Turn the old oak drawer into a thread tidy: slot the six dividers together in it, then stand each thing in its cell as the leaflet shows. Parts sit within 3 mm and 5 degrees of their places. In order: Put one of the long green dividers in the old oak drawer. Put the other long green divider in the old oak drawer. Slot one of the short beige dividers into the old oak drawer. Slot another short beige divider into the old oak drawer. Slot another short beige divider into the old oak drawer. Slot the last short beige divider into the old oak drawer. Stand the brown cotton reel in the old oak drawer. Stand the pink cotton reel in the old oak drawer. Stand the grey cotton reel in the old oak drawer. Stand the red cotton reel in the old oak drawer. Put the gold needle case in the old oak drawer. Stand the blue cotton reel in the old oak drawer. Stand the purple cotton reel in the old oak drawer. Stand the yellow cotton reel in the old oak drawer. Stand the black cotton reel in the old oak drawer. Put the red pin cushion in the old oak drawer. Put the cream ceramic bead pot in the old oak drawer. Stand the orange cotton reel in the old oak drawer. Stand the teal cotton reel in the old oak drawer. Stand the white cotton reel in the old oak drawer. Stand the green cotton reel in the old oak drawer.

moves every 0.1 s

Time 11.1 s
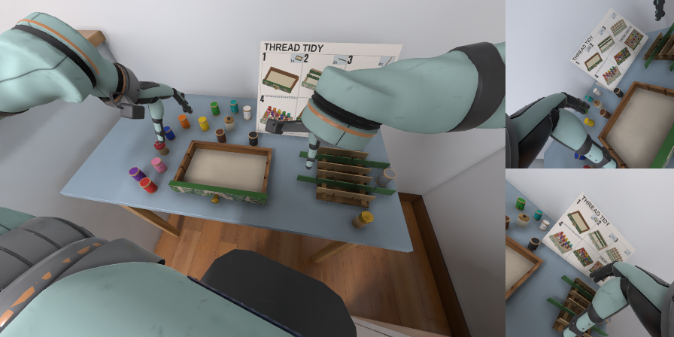C557 R530577314500600500539500592081t513490603i518589604m503590605e591517273 L454569328500600500461500408081t513510603i518411604m503411605e375537282 E523550

R501499499 L501498498
B499504503
B496515511
L497499499 B492529521
R492497499 B488541529
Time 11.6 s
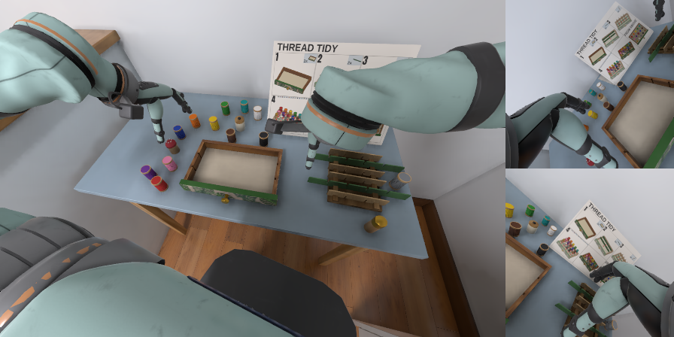C557 R528577314499600500539501592081t513490603i518589604m503590605e591517272 L452569328499600500461500408081t513510603i518411604m503411605e375537283 E523550

B486549536
B484554539
B484555539
B485550537
B488542531
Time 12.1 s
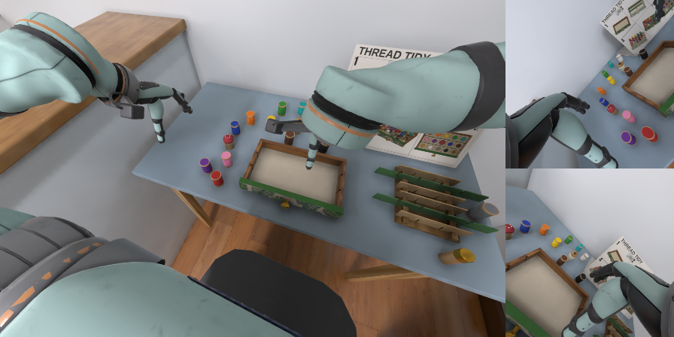C557 R530577314501600499539500592081t513490603i518589604m503590605e596516271 L454570328501600500461500408081t513510603i518411604m503411605e380537282 E523550

B492531522
B495517512
hold
hold
hold
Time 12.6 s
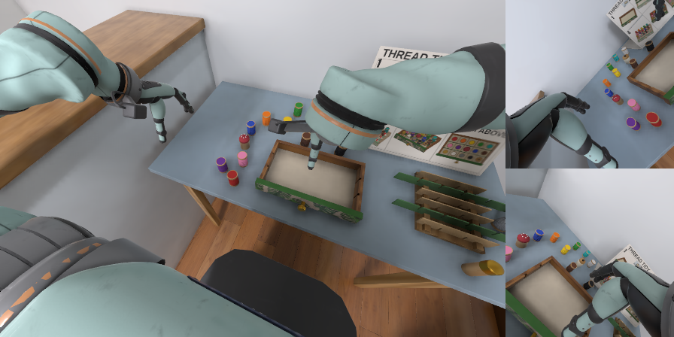C557 R530577314500600500539500592081t513490603i518589604m503590605e592517273 L454569328500600500461500408081t513510603i518411604m503411605e375536282 E523550

hold
hold
hold
hold
hold
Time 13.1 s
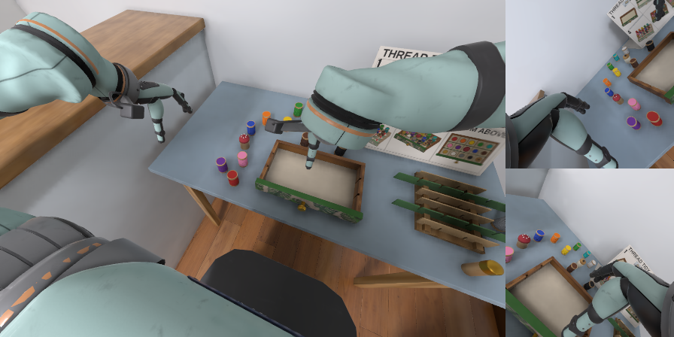C557 R530577314500600500539500592081t513490603i518589604m503590605e592517273 L454569328500600500461500408081t513510603i518411604m503411605e376537282 E523550

hold
hold
E492501
E469502
E440504
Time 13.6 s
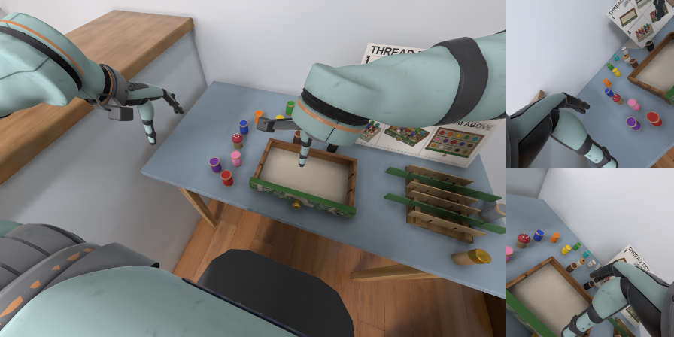C557 R524576316500600500532500595081t513490603i518589604m503590605e588516280 L447569325500600500468500405081t513510603i518411604m503411605e372537273 E519550

E420505
E422505
E444504
hold
hold
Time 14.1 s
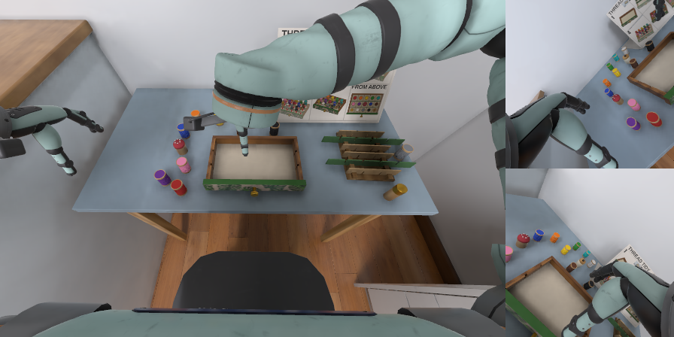C559 R496576320500600500501500600081t513490603i518589604m503590605e569516305 L420569304500600500499500400081t513510603i518411604m503411605e366537231 E500552

hold
hold
hold
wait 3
R501501497497502502500
R502504496493504505500e504503500
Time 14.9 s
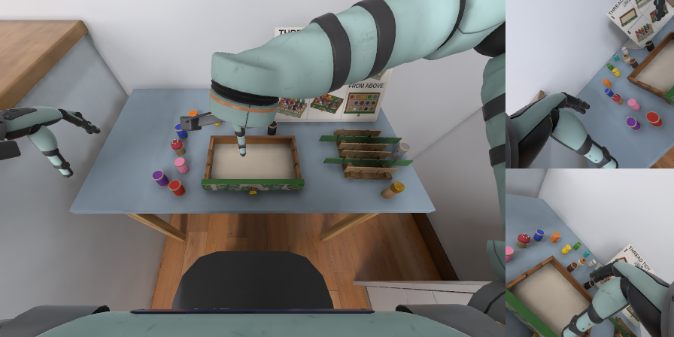C559 R495576319499600498501502600081t513490603i518589604m503590605e569517306 L420569303500600500500500400081t513510603i518411604m503411605e366537230 E500552

R502506494490507507500e509502500
R502507492487510510500e510505500
R502508490483512512500e513508500
R500507488478516515500e516509499
R498505486475520518500e520509499
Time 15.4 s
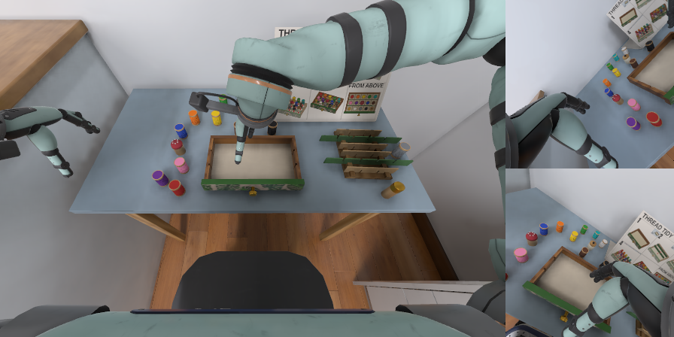C559 R495581314476593472518533593081t513490603i518589604m503590605e575520306 L420569303500600500500500400081t513510603i518411604m503411605e366537230 E500552

R496501486472525520500e522510498
R494496487468530522500e522512497
R492489492464534524500e526513495
R491481500461539526500e527513493
R492475509457543526500e528515492
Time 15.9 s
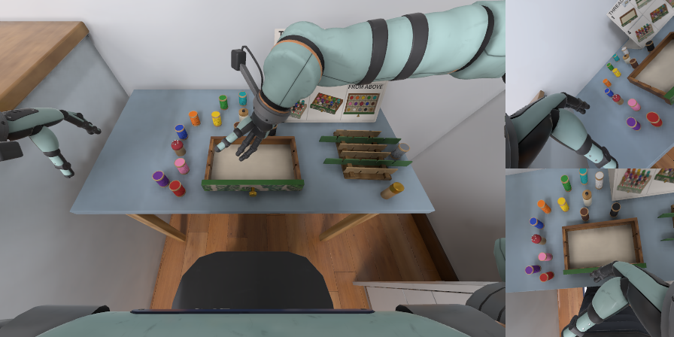C559 R488577309420545459532588535081t513490603i518589604m503590605e588526304 L420569304500600500500500400081t513510603i518411604m503411605e366537230 E500552

R496471522454547526500e527517491
R502468536451551526500e527516489
R513469549449553527500e528514486
R526474560447554528500e529515484
R541482568445555528500e527514483
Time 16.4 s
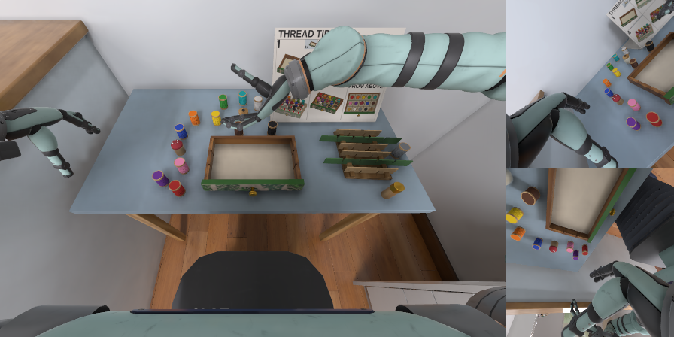C559 R492559334409493540469574441081t513490603i518589604m503590605e603532296 L420569303500600500500500400081t513510603i518411604m503411605e366537230 E500552

R556493570445555529500e527514481
R569504567446555530500e525512480
R579516559448554530500
R585526547451552530500
R588533533455551529500
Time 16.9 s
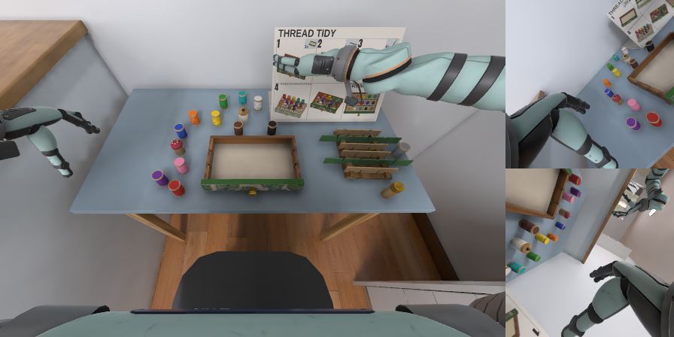C559 R532566370480538590403482486081t513490603i518589604m503590605e616537285 L420569303500600500500500400081t513510603i518411604m503411605e365537230 E500552

R587537520459550528500e517507480
R582539506462547526500e515507481
R575538495466544524500e512502483
R566535487470541521500e511500483
R556530481474537518500
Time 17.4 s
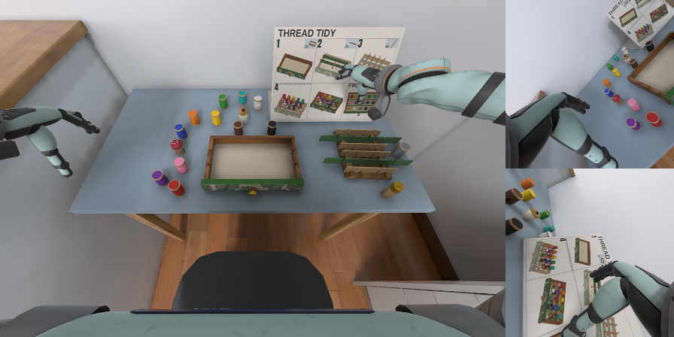C559 R576589371510589544450466580081t513490603i518589604m503590605e623539275 L420569303500600500500500400081t513510603i518411604m503411605e365537230 E500552

R547526478478532515500
R537521479482527512500
R528515481486522509500
R520510484489517507500
R512506489493511505500e502503496
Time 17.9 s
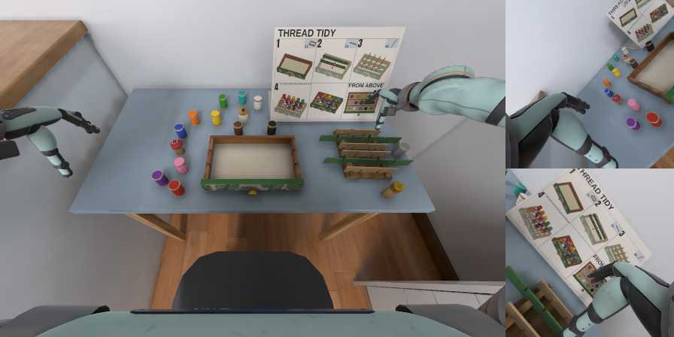C559 R594600360501599510499490599081t513490603i518589604m503590605e626537269 L420569303500600500500500400081t513510603i518411604m503411605e365537230 E500552

R506502494496505502500
R502500497
hold
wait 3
R500498499
R500497498
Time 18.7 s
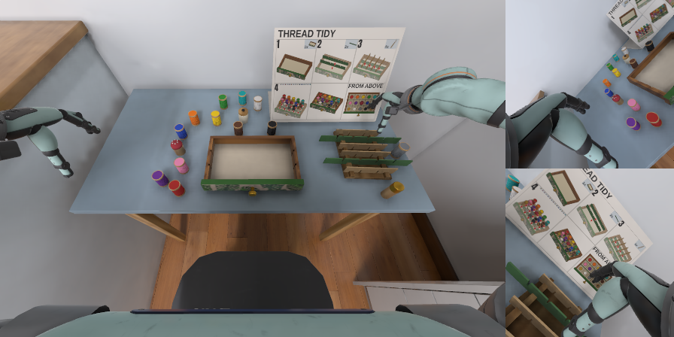C559 R596602358500600507504493600081t513490603i518589604m503590605e627538268 L420569303500600500500500400081t513510603i518411604m503411605e365537230 E500552

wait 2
R500498499
hold
R500501499t500504501i500496501m500495500
R500508499t500510501i500490501m500490500
R500517499t500511501i500488501m500488500
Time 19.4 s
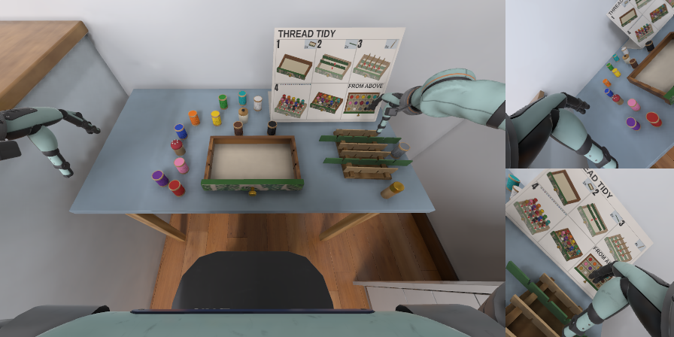C559 R596603358500600507504493600078t513494604i518584605m503585605e627539268 L420569304500600500500500400081t513510603i518411604m503411605e365537230 E500552

R500525499501501500500t500513500i500488500m500488500
R500528499t500511500i500489500m500488500
R500522499t500511500i500489500m500488500
R500513499t500513500i500489500m500488500
R500505499t500512500i500488500m500488500
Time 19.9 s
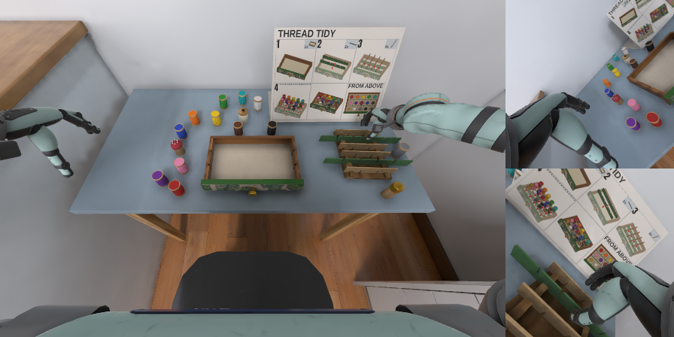C559 R596616358500600507505493600041t513512605i518566606m504566605e626545270 L420569303500600500500500400081t513510603i518411604m503411605e365537230 E500552

R500500499t500510500i500487500m500488500
Rt500510500i500494500m500495500
Rt500504500i500495500m500495500
Rt500504500m500497500
Rt500502499i500496499m500498499
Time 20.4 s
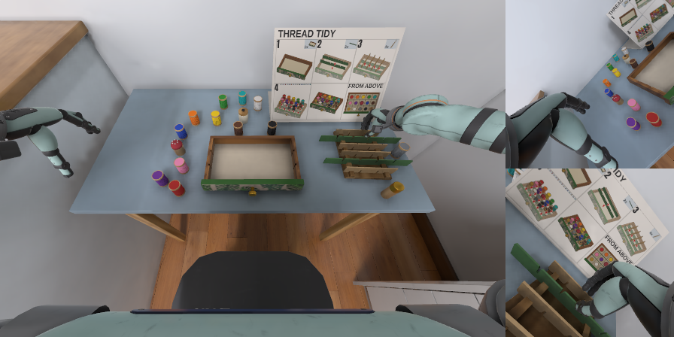C559 R596616358500600507505493600018t513524605i518554606m504554605e626545271 L420569303500600500500500400081t513510603i518411604m503411605e365537230 E500552

Rt500501500i500499500m500499500
Rt500501500m500499500
Rt500501500i500501500
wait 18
R500504499
R499510498500499499500
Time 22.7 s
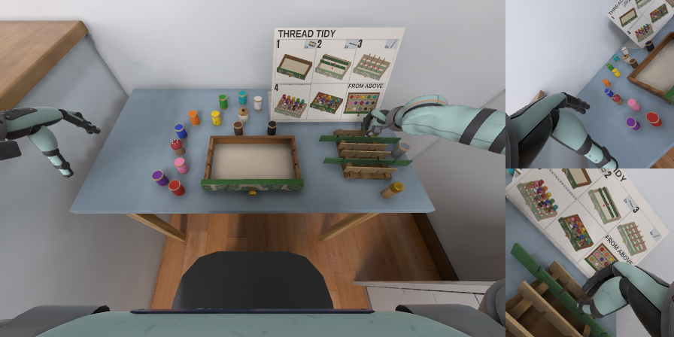C559 R596617358500600507505493600014t513526604i518553605m504553605e626546271 L420569304500600500500500400081t513510603i518411604m503411605e365537230 E500552

R500513498
R500514499
R500512499
R500509499
R500504499
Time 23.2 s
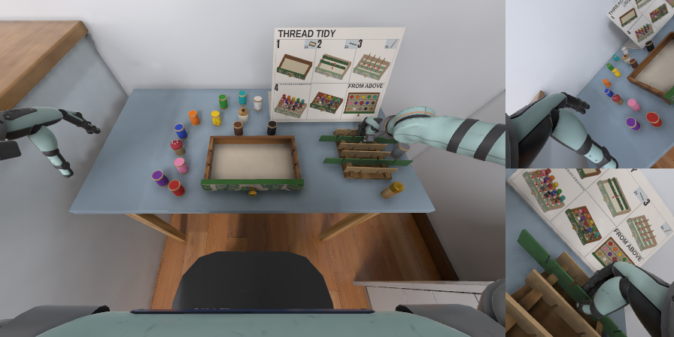C559 R596625358501600507504493600014t513526604i518553605m504553605e625550272 L420569303500600500500500400081t513510603i518411604m503411605e365537230 E500552

R500501499500500500500
R500499499
Rt500502500i500497500m500498500
Rt500505500i500495500m500495500
Ri500495500
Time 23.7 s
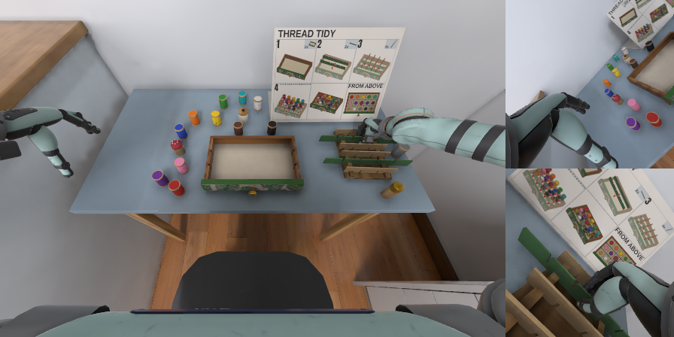C559 R596625358501600507504493600008t513529604i518550605m504549605e625551272 L420569304500600500500500400081t513510603i518411604m503411605e365537230 E500552

Rt500504500i500495500m500495500
Rt500504500i500495500m500495500
Rt500504500i500494500m500495500
R500497499t500505500m500496500
R500491499t500504499i500497499m500499499
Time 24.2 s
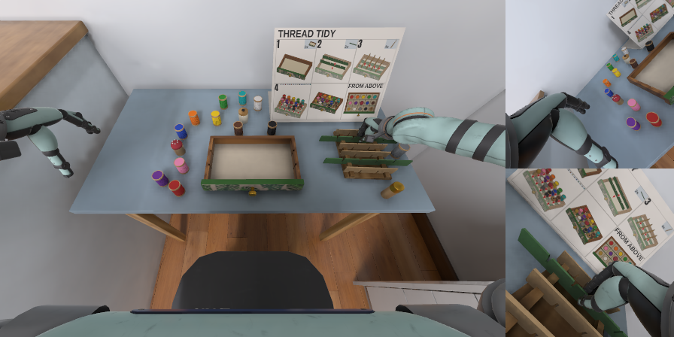C559 R596624358501600507504493600000t513532605i518544606m503544606e625550272 L420569303500600500500500400081t513510603i518411604m503411605e365537230 E500552

R499483499t500507497i499496498m500498498
R493473497i499497498
R484467496t501511497i500495498m500496499
R469476494i500496499e496490507
R455490492
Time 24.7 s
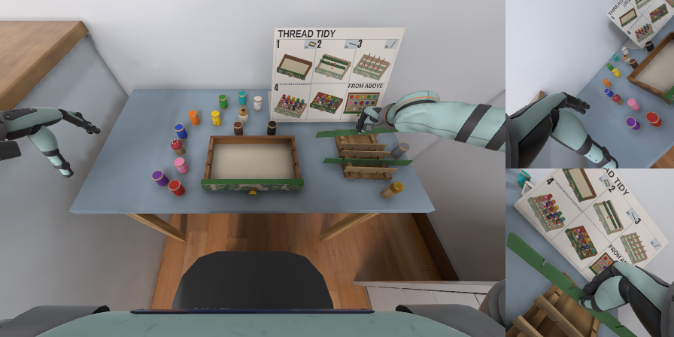C559 R586612356501600507504493600000t512531605i518542605m503544606e625544272 L420569304500600500500500400081t513510603i518411604m503411605e365537230 E500552

R448497491500499500500
R447498491
R448499491499499500500
R448499490
R448499490500499500500
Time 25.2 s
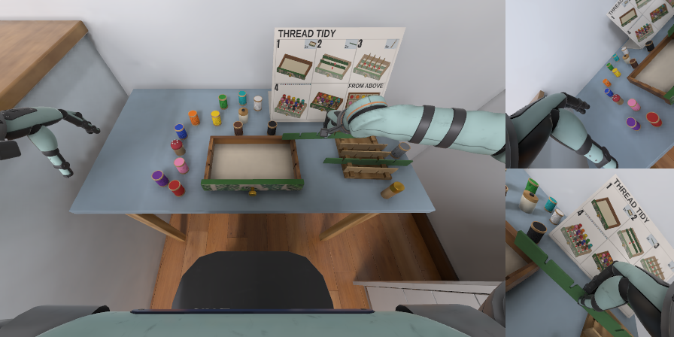C559 R557612352501600507502493600000t513532605i518543606m503544606e618550284 L420569303500600500500500400081t513510603i518411604m503411605e365537230 E500552

R448499490e473510528
R448498491500499501500e470508528
R448499491e467509527
R448499490500499500500
R449499490
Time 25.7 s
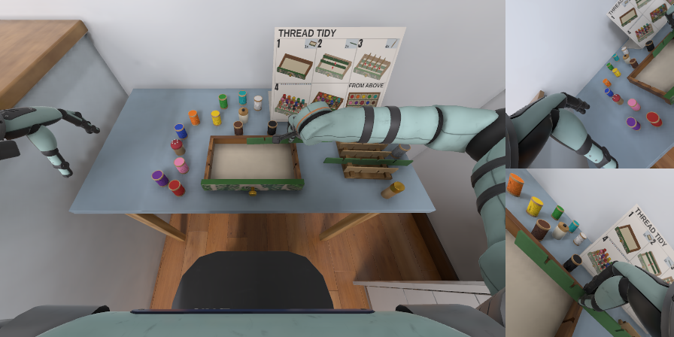C559 R528612347501600507501493600000t513532605i518543606m503544606e600555298 L420569303500600500500500400081t513510603i518411604m503411605e366537230 E500552

R449499490
R449499491
R453499491500499501500
R461500492
R474503495501499500500e474503506
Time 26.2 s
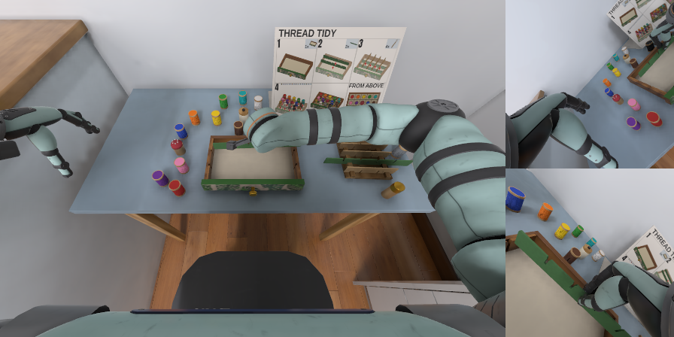C559 R503613343501600506500494600000t513532605i518543606m503544606e578560308 L420569303500600500500500400081t513510603i518411604m503411605e366537230 E500552

R487506496
R496504497
hold
hold
hold
hold
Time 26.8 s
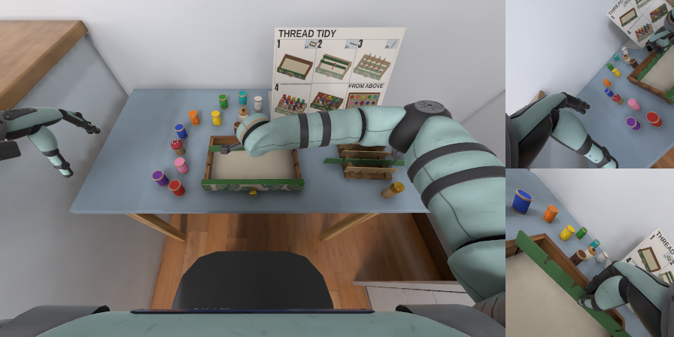C559 R500615342501600507499493600000t513532605i518543606m503544606e574561308 L420569303500600500500500400081t513510603i518411604m503411605e366537230 E500552

hold
hold
R502499499
hold
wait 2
R501500500499502502500
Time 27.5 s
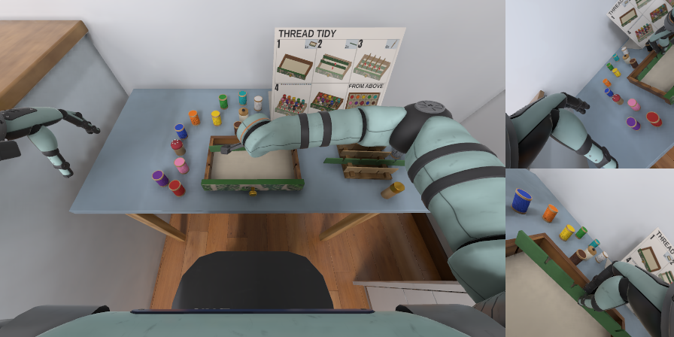C559 R500615342501600507499493600000t513532605i518543606m503544606e574561308 L420569303500600500500500400081t513510603i518411604m503411605e366537230 E500552

R502501501498503503500
R502500501
hold
hold
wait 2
R500498499
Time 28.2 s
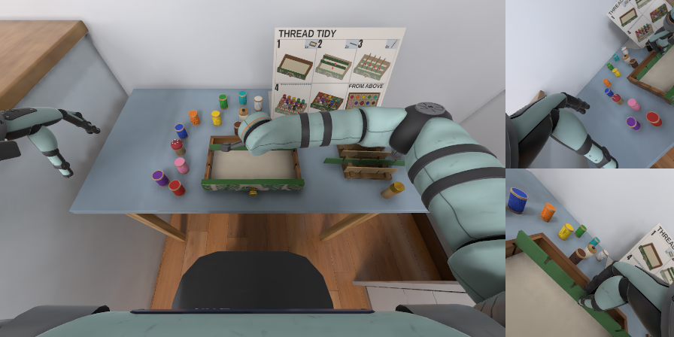C559 R501616343498600505502495600000t513532605i518543606m503544606e575562308 L420569303500600500500500400081t513510603i518411604m503411605e366537230 E500552

hold
R500498499
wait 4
R501499498
R501501498
R501503499
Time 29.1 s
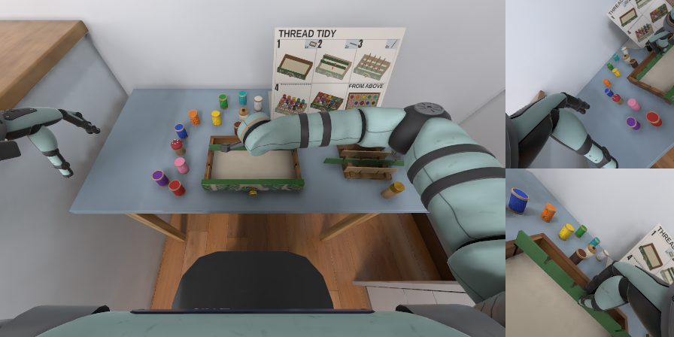C559 R500616343498600505502495600000t513532605i518543606m503544606e575562308 L420569303500600500500500400081t513510603i518411604m503411605e366537230 E500552

R501504499
R501505499
R501504499
R501502499
hold
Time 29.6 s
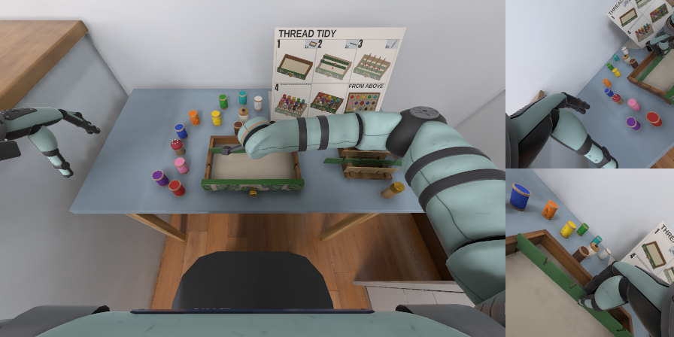C559 R500619343498600505502495600000t513532605i518543606m503544606e574564308 L420569303500600500500500400081t513510603i518411604m503411605e366537230 E500552

hold
hold
hold
R501494499
R501489499
R501488499499500501500t502511496m501495497
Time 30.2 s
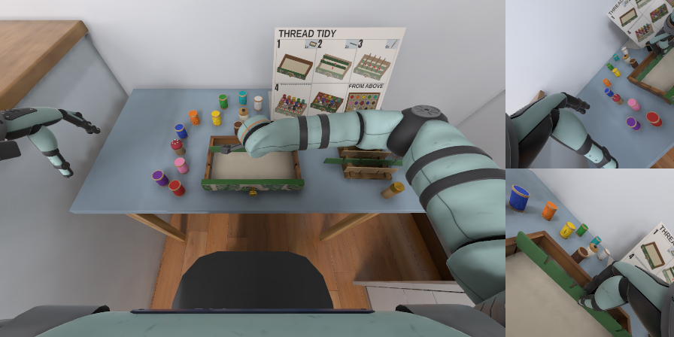C559 R500617343498600505502495600000t513532605i518543606m503544606e574563308 L420569303500600500500500400081t513510603i518411604m503411605e366537230 E500552

R501490499
R502495499499500503500
R502499500499500504500
R502500500499500503500m500496499
hold
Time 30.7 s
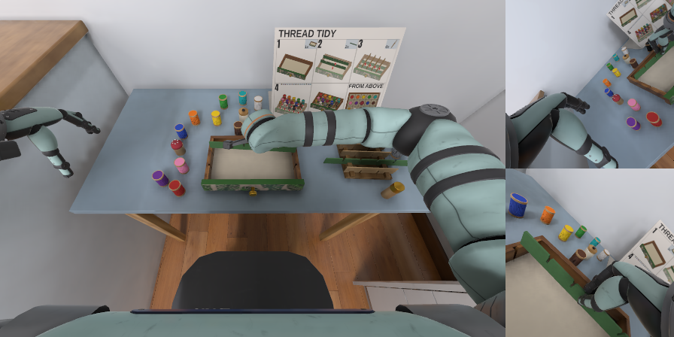C559 R500615343494600503502497600000t513532605i518543606m504543605e577562308 L420569303500600500500500400081t513510603i518411604m503411605e366537230 E500552

hold
hold
hold
R500499499501499499500
R500500499502497499500
R501500499502496498500
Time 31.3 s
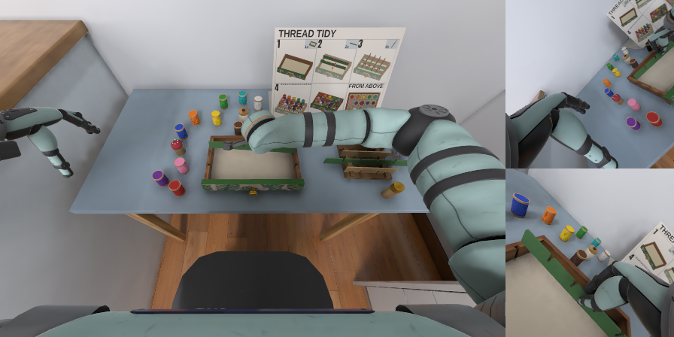C559 R500616343494600504500496600000t514532605i518544606m504543606e577563308 L420569303500600500500500400081t513510603i518411604m503411605e366537230 E500552

R501499498502497498500
hold
R500499499501499500500
hold
hold
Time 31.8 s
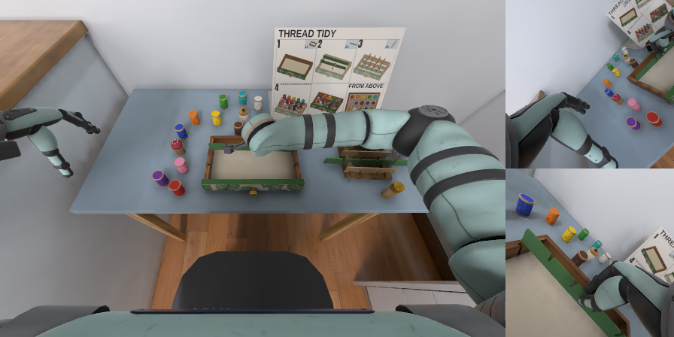C559 R500616343496600506497494600000t514532605i518544606m504543606e577563307 L420569303500600500500500400081t513510603i518411604m503411605e366537230 E500552

hold
R501497499
R501496499500499499500
R501497499501498499500
R501499499501498499500
R501499499501498499500
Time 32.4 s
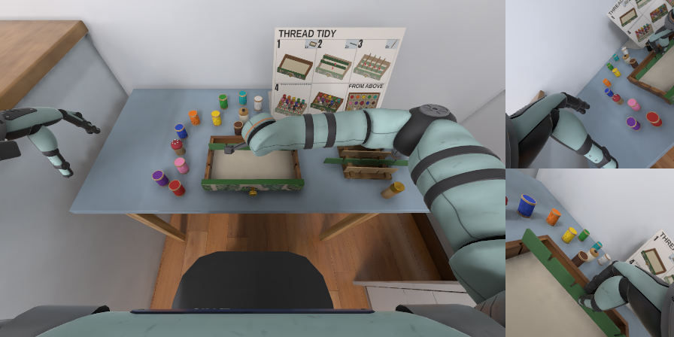C559 R500616343497600507494493600000t514532605i518544606m504543606e577562308 L420569303500600500500500400081t513510603i518411604m503411605e366537230 E500552

hold
hold
hold
hold
R501500499500501499500
R502501499
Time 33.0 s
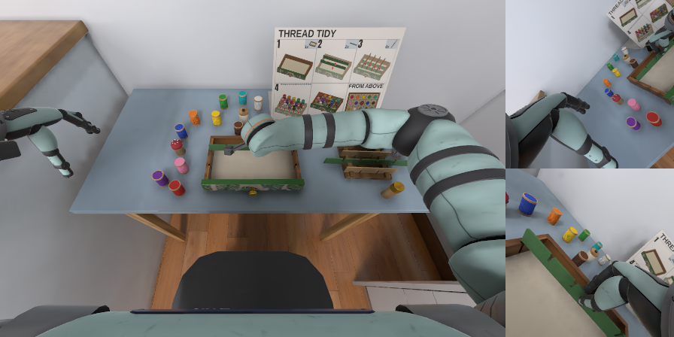C559 R500616343499600507494493600000t514532605i518544606m504543606e576562308 L420569303500600500500500400081t513510603i518411604m503411605e366537230 E500552

R501503499
R501504499
R501505499
R501504499
R501501499501500500500
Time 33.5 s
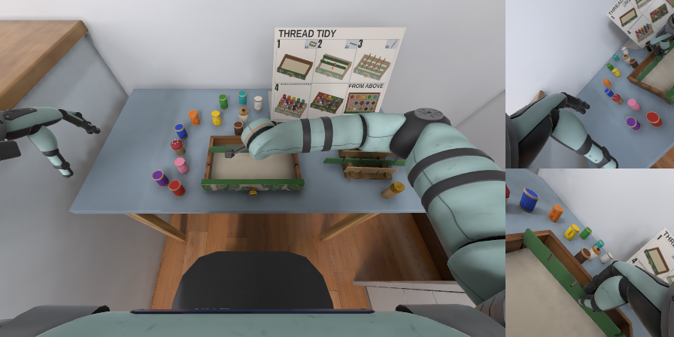C559 R500619343499600507494493600000t514532605i518544606m504543606e576564307 L420569303500600500500500400081t513510603i518411604m503411605e366537230 E500552

hold
hold
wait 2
R501503499
R501507499
R500509499
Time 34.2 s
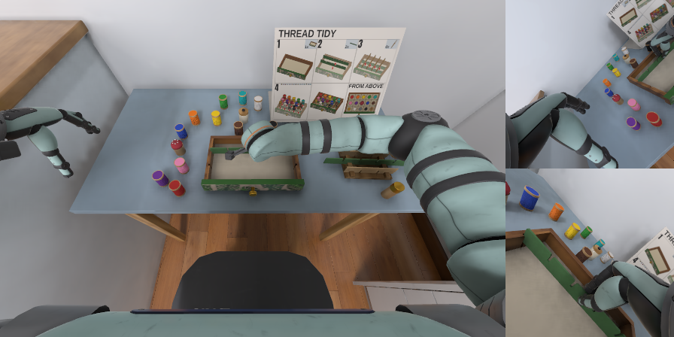C559 R501621343499600508494492600000t514532605i518544606m504543606e576565307 L420569303500600500500500400081t513510603i518411604m503411605e366537230 E500552

R500509499
R501508499
R501505499e499501500
R501502499
hold
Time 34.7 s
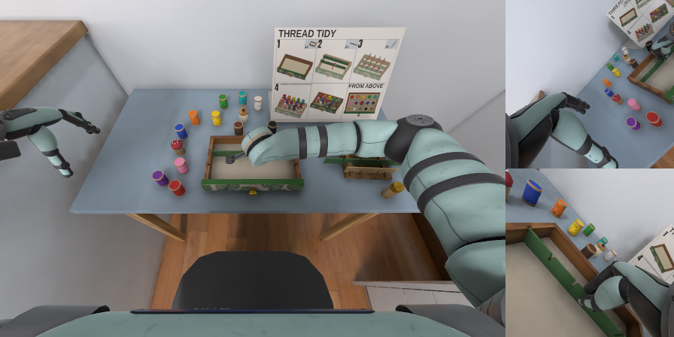C559 R500625343499600508494492600000t514532605i518544606m504543606e575567307 L420569303500600500500500400081t513510603i518411604m503411605e366537230 E500552

hold
Rt500510496m500495497
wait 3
Rt500508498i500497499m500497499
R501498499t500503500i500499500m500499500
Rt500499500i500501500m500501500
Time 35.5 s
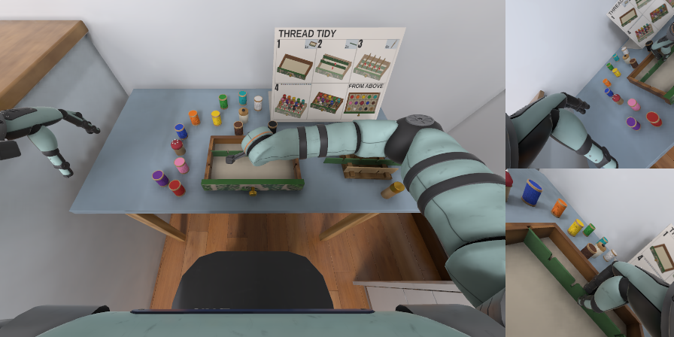C559 R500625343499600508494492600000t513531605i518544606m504543606e575567307 L420569303500600500500500400081t513510603i518411604m503411605e366537230 E500552

Ri500501500
Rt500498499i500502500m500502499
R501497499t500498499i500503500m500503499
R501491499t500494500i499507500m500507500
R502483499i500508500m500508500
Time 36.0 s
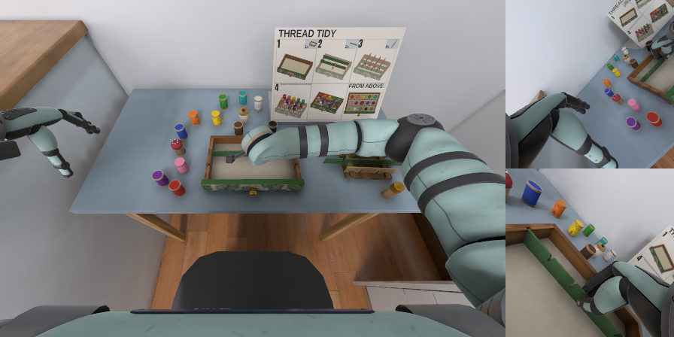C559 R500623343499600508494492600007t513528604i518548606m504547605e576566307 L420569303500600500500500400081t513510603i518411604m503411605e366537230 E500552

R506472498t500497500
R512467497i500502500
R529476497500501500500t500501500
R545489495500502500500i500500499e540487489
R552497494499502500500
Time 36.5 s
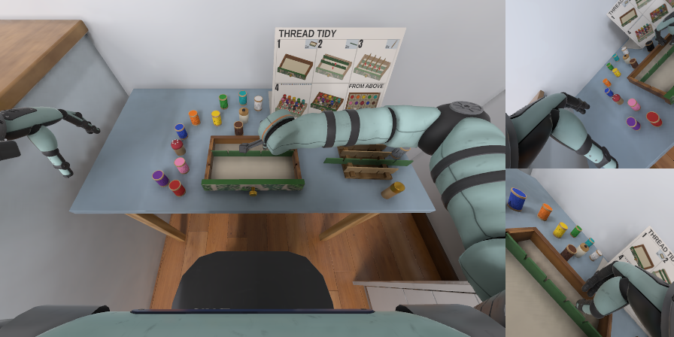C559 R512611342499600508496491600015t513526605i518553606m504553605e588558305 L420569303500600500500500400081t513510603i518411604m503411605e366537230 E500552

R553501494499502500500
R553502495
R553503494499502499500
R552502494
R552502495500502500500e535486467
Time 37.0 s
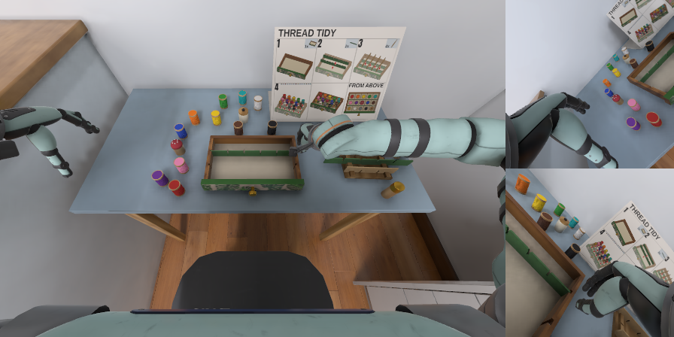C559 R541613339499600507498493600015t513526605i518553605m504553605e612554290 L420569303500600500500500400081t513510603i518411604m503411605e365537230 E500552

R553502494500502500500e532483465
R553502494
R552502494500502500500
R552502494
R552502495499502499500
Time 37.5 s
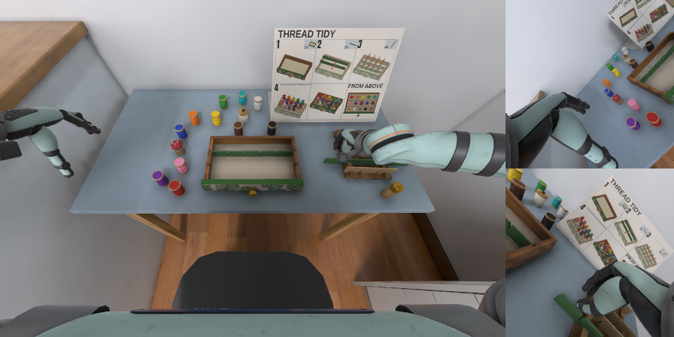C559 R570615336499600508502492600015t513526605i518553605m504553605e627546269 L420569304500600500500500400081t513510603i518411604m503411605e365537230 E500552

R551502495
R546501495500501500500
R540501495500502500500
R529500496
R518500498
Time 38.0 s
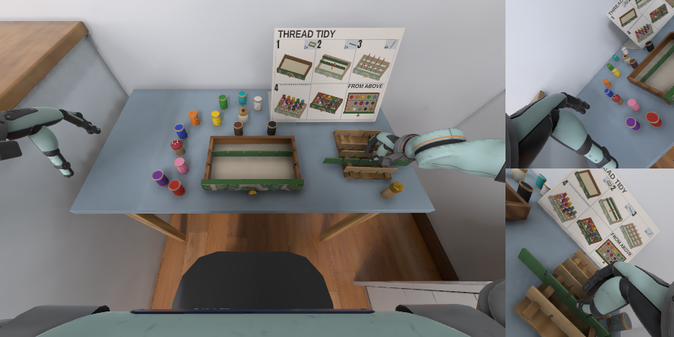C559 R593616334500600507504493600015t513526605i518553605m504553605e631538256 L420569304500600500500500400081t513510603i518411604m503411605e365537230 E500552

R509499499
hold
hold
hold
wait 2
R499499499
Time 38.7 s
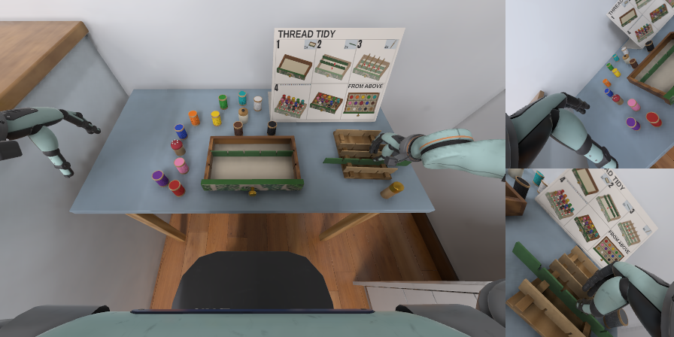C559 R595617334500600507504493600015t513526605i518553605m504553605e632537255 L420569304500600500500500400081t513510603i518411604m503411605e365537230 E500552

R498499499
hold
hold
hold
R500504499
R499510500
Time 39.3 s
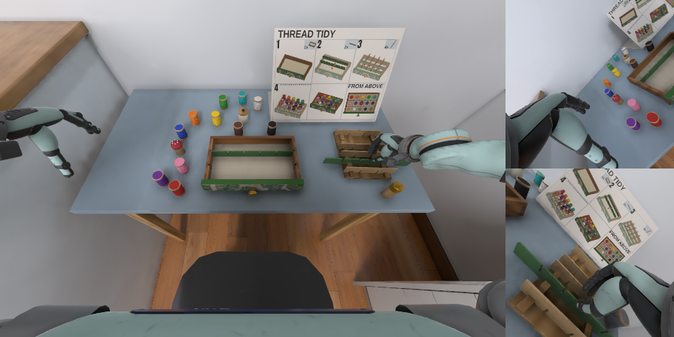C559 R595618334500600507504493600015t513526605i518553605m504553605e632538255 L420569304500600500500500400081t513510603i518411604m503411605e365537230 E500552

R499513500
R499514500
R500512500
R500509499
hold
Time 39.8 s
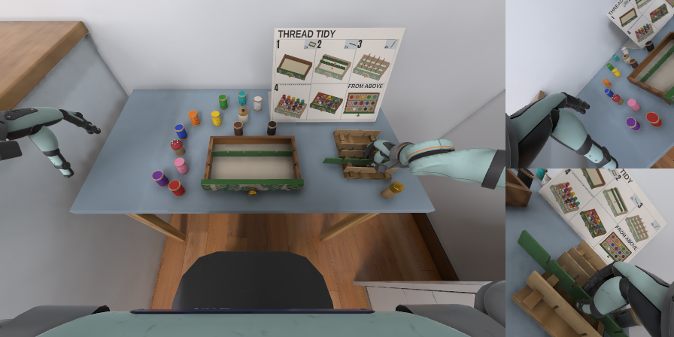C559 R595625334500600507504493600014t513526605i518553605m504553605e631543258 L420569304500600500500500400081t513510603i518411604m503411605e365537230 E500552

R500500499
hold
Rt500505500i500496501m500496501
hold
Rt500505500i500495500m500495500
